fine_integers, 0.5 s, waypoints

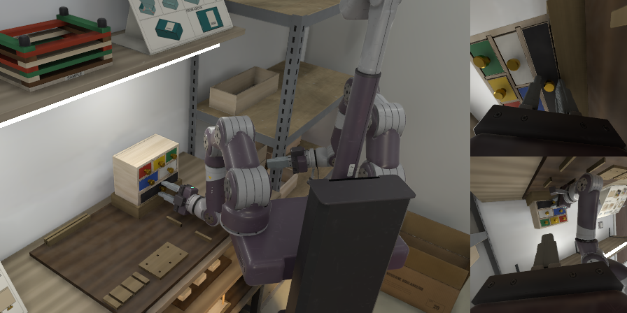R 421 0 211, 26 93 -26, -96 28 1, 0. L 484 358 87, 73 68 -1, -28 29 -91, 30. Base. Camera -866 490 1042, 83 -23 -51, -22 -97 8
42121,-11,21087,-11526,15483,9043,0,48371,35837,8703,-12903,9215,-3173,3034,0,0,0

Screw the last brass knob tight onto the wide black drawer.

42120,10,21087,-11557,15467,9044,40,48415,35871,8646,-16828,1662,-11134,3034,-35,-35,-3
